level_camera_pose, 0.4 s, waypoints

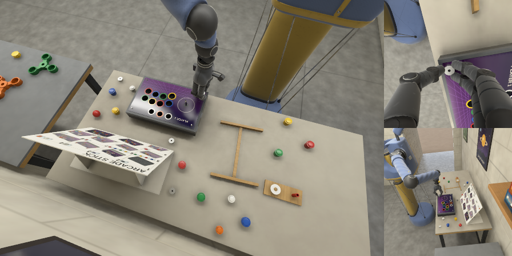R 44 683 481, 0 100 1, -52 1 -85, 13, tips 0 -19 177, 15 17 178, -15 17 178. Base. Camera 765, -1 92 40, 100 1 0
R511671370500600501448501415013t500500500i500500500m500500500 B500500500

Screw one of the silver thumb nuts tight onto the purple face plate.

R511670370500600501484501401022t500495500i500505500m500505500
